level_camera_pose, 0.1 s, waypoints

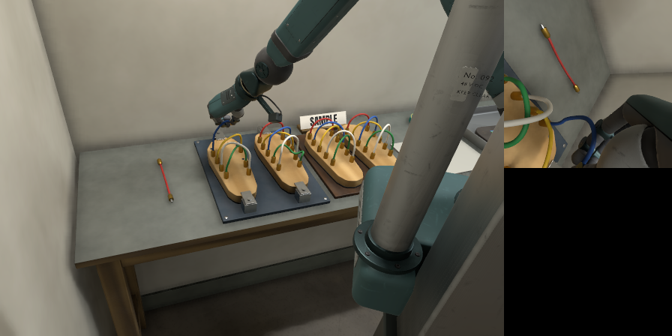R -28 483 806, 11 80 60, -98 18 -6, 0, tips 16 38 125, 21 53 124, 5 50 122. Base. Camera 612, 4 61 79, 100 -6 0
R493621452511580560402518494000t500500500i500500500m500500500 B500500500

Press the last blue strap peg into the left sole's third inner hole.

R497621448504582557400499508000t501502499i500497499
